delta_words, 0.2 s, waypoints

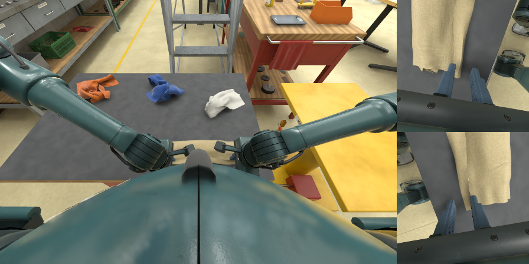R 121 472 206, -12 96 25, 1 -25 97, 26. L -91 473 200, 10 96 26, 0 27 -96, 26. Base. Head 0 54. Camera 1298, 0 81 58, 100 0 0

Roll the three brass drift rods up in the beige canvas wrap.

R right 1 up 15 near 3 L left 1 up 15 near 4 tipaway 0 B500500500
